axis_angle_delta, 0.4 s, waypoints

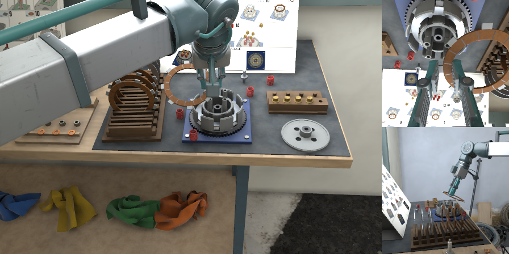R 646 -492 131, 42 3 -91, -11 99 -2, 19. Base. Camera -12 -528 581, 74 10 -66, 9 -99 -5

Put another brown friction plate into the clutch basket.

position: 1.3 -5.1 -1.7; rotation: 0.00 0.97 -0.26 19.2; gripper: 0.0
base: 0.0 0.0 0.0
